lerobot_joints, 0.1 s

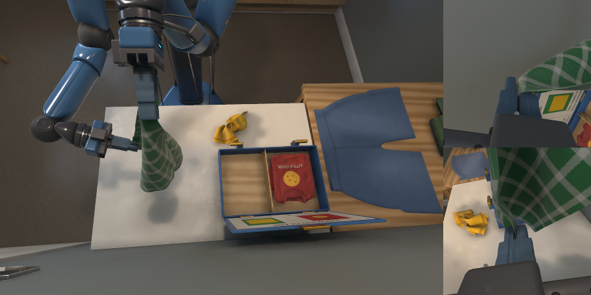R joints 18 11 83 71 -100 -94, 520 -141 280, 15 93 -33, 99 -13 8, 2. L joints -39 31 126 -35 -100 -75, 568 -24 592, 88 0 -48, -48 0 -88, 6. Torso joints 832. Base. Camera 751 64 947, -31 9 -95, 6 100 7
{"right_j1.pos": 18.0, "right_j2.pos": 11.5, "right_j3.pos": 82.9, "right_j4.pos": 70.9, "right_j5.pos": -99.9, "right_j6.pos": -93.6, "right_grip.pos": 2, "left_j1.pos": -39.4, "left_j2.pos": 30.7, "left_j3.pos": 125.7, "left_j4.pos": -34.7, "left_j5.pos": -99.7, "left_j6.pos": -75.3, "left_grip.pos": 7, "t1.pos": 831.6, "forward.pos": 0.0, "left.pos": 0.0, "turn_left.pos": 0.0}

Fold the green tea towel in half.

{"right_j1.pos": 19.2, "right_j2.pos": 11.0, "right_j3.pos": 86.9, "right_j4.pos": 67.7, "right_j5.pos": -99.5, "right_j6.pos": -93.4, "right_grip.pos": 0, "left_j1.pos": -37.8, "left_j2.pos": 30.0, "left_j3.pos": 126.1, "left_j4.pos": -32.9, "left_j5.pos": -99.5, "left_j6.pos": -75.3, "left_grip.pos": 4, "t1.pos": 831.6, "forward.pos": 0.0, "left.pos": -0.2, "turn_left.pos": 0.0}
